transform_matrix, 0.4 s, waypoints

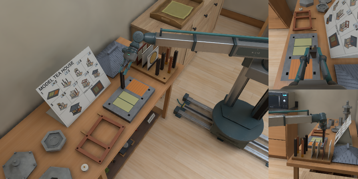R 630 -765 180, 76 1 -65, 1 -100 0, 19. Base. Camera 1373 -176 1182, -52 -35 -78, -56 83 0
matrix: 0.645 0.010 0.764 0.630 0.004 -1.000 0.010 -0.765 0.764 -0.004 -0.645 0.180; gripper: 0.019
base: 0.000 0.000 0.000

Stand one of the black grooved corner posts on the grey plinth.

matrix: 0.646 0.010 0.763 0.630 0.004 -1.000 0.010 -0.765 0.763 -0.004 -0.646 0.167; gripper: 0.000
